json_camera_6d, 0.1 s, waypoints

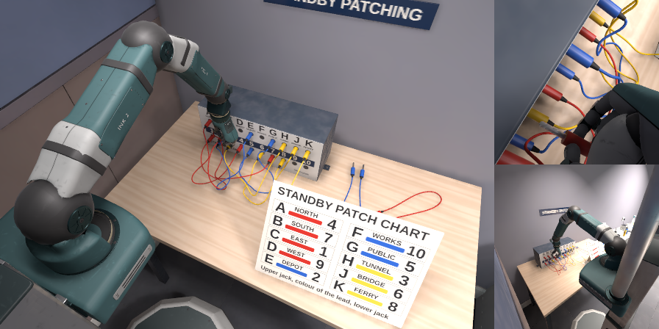R -97 -92 1182, -43 25 87, 65 75 11, 2, tips 19 34 106, 18 57 108, 7 46 62. Base. Camera 963, -5 -65 -76
{"arm": {"position": [-0.097, -0.092, 1.182], "rotation": [0.627, -0.609, 0.486, 0.648, 0.753, 0.109], "gripper": 0.002, "thumb": [0.019, 0.034, 0.106], "index": [0.018, 0.057, 0.108], "middle": [0.007, 0.046, 0.062]}, "base": [0.000, 0.000, 0.000]}

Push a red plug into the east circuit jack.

{"arm": {"position": [-0.096, -0.092, 1.182], "rotation": [0.627, -0.611, 0.484, 0.651, 0.752, 0.106], "gripper": 0.001, "thumb": [0.019, 0.044, 0.101], "index": [0.021, 0.044, 0.100], "middle": [0.007, 0.046, 0.060]}, "base": [0.000, 0.000, -0.001]}
